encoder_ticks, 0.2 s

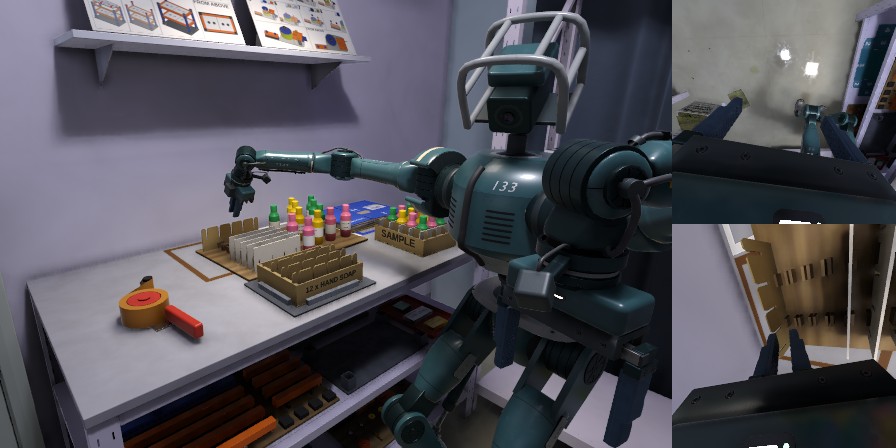R joints 95 72 -90 54 -114 79 -34, 467 -722 148, 13 -43 -89, -26 85 -45, 17. L joints -24 122 28 95 119 -88 19, 426 406 239, 0 0 -100, 0 -100 0, 110. Torso joints 324. Base. Camera 774 610 512, -44 -85 -29, -89 46 0
3128,2868,1024,2657,753,2952,1660,17,1774,3436,2368,3131,3400,1050,2265,110,324,0,0,2048

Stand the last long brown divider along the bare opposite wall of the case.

3102,2799,1028,2483,749,2858,1575,17,1774,3436,2368,3131,3400,1050,2265,110,324,0,0,2048
